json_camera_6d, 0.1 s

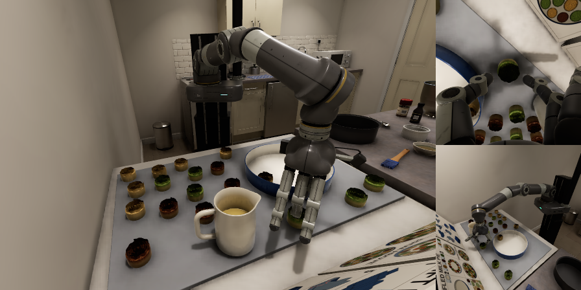R 206 139 512, 1 91 41, -52 36 -78, 56, tips 0 -41 176, 30 121 160, 0 39 178, -30 119 162. Base. Camera 435, -4 -90 -43
{"arm": {"position": [0.206, 0.139, 0.512], "rotation": [0.856, 0.203, -0.475, -0.516, 0.362, -0.777], "gripper": 0.056, "thumb": [0.000, -0.041, 0.176], "index": [0.030, 0.121, 0.160], "middle": [0.000, 0.039, 0.178], "ring": [-0.030, 0.119, 0.162]}, "base": [0.000, 0.000, 0.000]}

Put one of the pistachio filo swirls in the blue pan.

{"arm": {"position": [0.207, 0.151, 0.516], "rotation": [0.852, 0.197, -0.486, -0.524, 0.353, -0.775], "gripper": 0.057, "thumb": [0.000, -0.041, 0.176], "index": [0.030, 0.126, 0.156], "middle": [0.000, 0.038, 0.178], "ring": [-0.030, 0.124, 0.156]}, "base": [0.000, 0.000, 0.000]}
